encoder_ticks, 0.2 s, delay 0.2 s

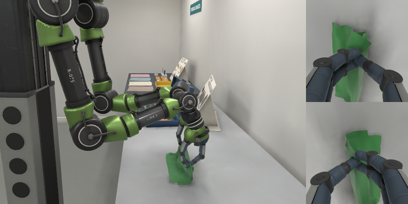R joints -23 5 101 -12 -80 -157, 486 -60 889, -19 0 -98, -98 2 19, 0, tips 0 -5 145, 12 6 147, -12 4 146. L joints -16 3 105 -8 -79 -165, 486 115 890, -19 1 -98, 98 0 -19, 0, tips 0 5 145, 12 -4 147, -12 -5 147. Torso joints 689. Base. Camera 355 -984 1351, -1 97 -24, 100 1 1
1784,2108,3201,1913,1136,267,0,0,-5,145,12,6,147,-12,4,146,1868,2078,3239,1959,1145,171,0,0,5,145,12,-4,147,-12,-5,147,689,0,0,2048

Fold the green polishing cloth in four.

1819,2196,3040,1949,1167,242,0,0,16,133,12,-11,138,-12,-12,138,1892,2171,3075,1981,1167,153,0,0,-17,132,12,14,138,-12,12,138,689,0,0,2048
